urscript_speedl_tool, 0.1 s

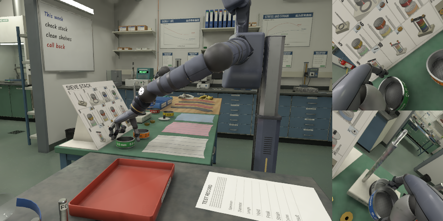R -115 207 1440, 0 100 0, -97 0 26, 70, tips 15 5 125, 24 90 126, 6 91 125, -10 43 56, -22 42 51. L -170 290 936, 0 100 0, 97 0 -25, 96, tips 15 9 124, 23 -103 125, 6 -104 125, -10 -40 66, -21 -39 59. Base. Camera 1150, 0 18 98, 100 -1 0

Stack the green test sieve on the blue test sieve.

speedl(in_tool([0.005, 0.120, 0.014, 0.00, 0.00, 0.00]), a=5) # right
rq_move(108) # right
set_thumb([0.000, 0.000, 0.000]) # right
set_index([0.000, 0.000, 0.000]) # right
set_middle([0.000, 0.000, 0.000]) # right
set_ring([0.000, 0.000, 0.000]) # right
set_little([0.000, 0.000, 0.000]) # right
speedl(in_tool([0.000, -0.001, 0.009, 0.00, 0.00, 0.00]), a=5) # left
rq_move(0) # left
set_thumb([0.000, 0.000, 0.000]) # left
set_index([0.000, 0.000, 0.000]) # left
set_middle([0.000, 0.000, 0.000]) # left
set_ring([0.000, 0.000, 0.000]) # left
set_little([0.000, 0.000, 0.000]) # left
set_base([0.000, 0.000, 0.00])
